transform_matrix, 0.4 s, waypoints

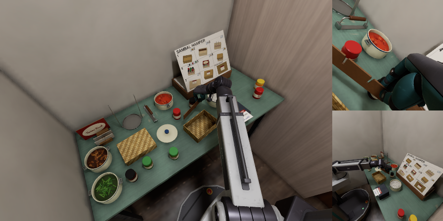R 525 -407 126, 8 -4 -100, 100 6 7, 0, tips 15 40 122, 24 55 121, 6 54 123, -8 29 68, -17 31 61. Base. Camera 166 156 847, 49 -40 -77, -72 -69 -11
matrix: -0.061 0.995 0.076 0.525 0.997 0.065 -0.042 -0.407 -0.047 0.073 -0.996 0.126; gripper: 0.000; thumb: 0.015 0.040 0.122; index: 0.024 0.055 0.121; middle: 0.006 0.054 0.123; ring: -0.008 0.029 0.068; little: -0.017 0.031 0.061
base: 0.000 0.000 0.000

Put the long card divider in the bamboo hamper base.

matrix: -0.061 0.995 0.079 0.523 0.997 0.065 -0.043 -0.406 -0.048 0.076 -0.996 0.127; thumb: 0.015 0.046 0.120; index: 0.023 0.052 0.120; middle: 0.006 0.051 0.121; ring: -0.008 0.029 0.067; little: -0.016 0.031 0.062
base: -0.062 0.018 0.002
